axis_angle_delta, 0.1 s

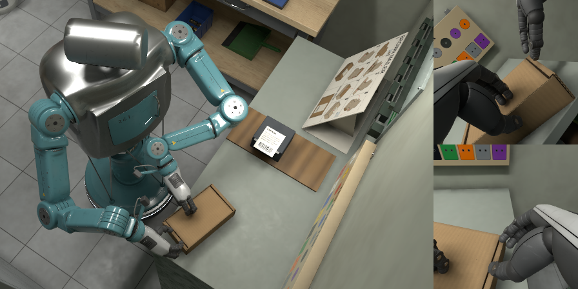R 551 -158 937, 1 62 -79, 99 -12 -7, 36, tips 15 21 124, 21 72 125, 4 73 125. L 490 -66 915, 34 -1 -94, -94 3 -34, 30, tips 15 -24 125, 21 -70 126, 4 -69 125. Base. Camera 829 -365 2209, -30 36 -88, 67 74 8

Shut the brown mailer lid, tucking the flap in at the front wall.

right position: -0.1 0.0 0.2; rotation: -0.36 -0.25 0.90 0.6; gripper: 3.6; thumb: 0.0 -0.1 0.0; index: 0.0 0.0 0.0; middle: 0.0 0.1 0.0
left position: 0.0 0.1 -0.1; rotation: 0.15 0.99 0.08 0.6; gripper: 3.0; thumb: 0.0 0.1 0.0; index: 0.0 -0.1 0.0; middle: 0.0 0.0 0.1
base: 0.0 0.0 0.0
